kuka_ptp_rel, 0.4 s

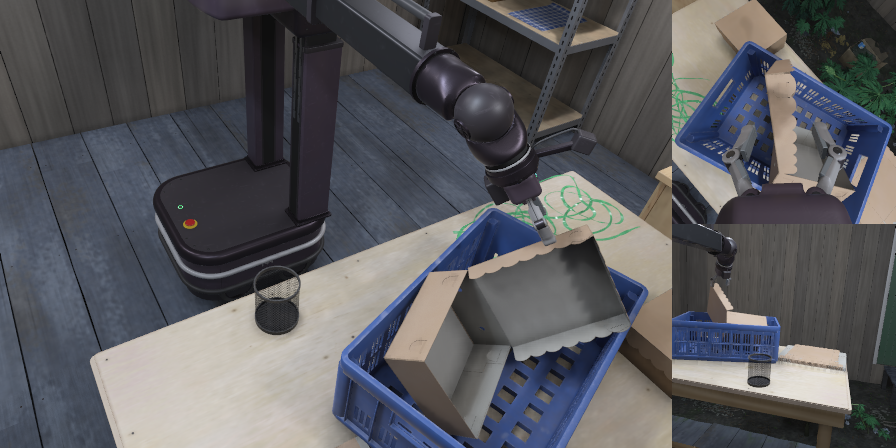R joints -88 276 276 29 -61 117, -1 1128 324, -41 49 -77, 63 76 15, 60. Torso joints 724. Camera 576 1440 821, -43 -61 -67, -85 51 8

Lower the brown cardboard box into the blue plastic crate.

PTP_REL {A1 -0.87, A2 5.5, A3 5.5, A4 -4.80, A5 -2.24, A6 2.92}
SET_torso({t1 -0.9})
